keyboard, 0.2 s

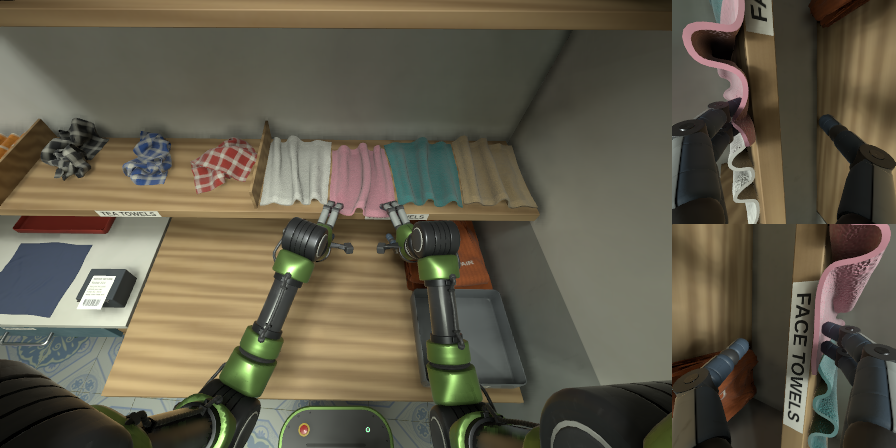R 144 682 490, -28 45 85, -14 -89 43, 80, tips 0 -49 145, 12 48 146, -12 48 146. L -7 682 491, 29 45 85, -15 89 -42, 80, tips 0 49 145, 12 -49 147, -12 -48 147. Base. Head 0 54. Camera 1013, 0 81 58, 100 0 0

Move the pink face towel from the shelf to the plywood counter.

R> s4 x15 index 0 -1 0 L> d1 s3 x15 index 0 1 0
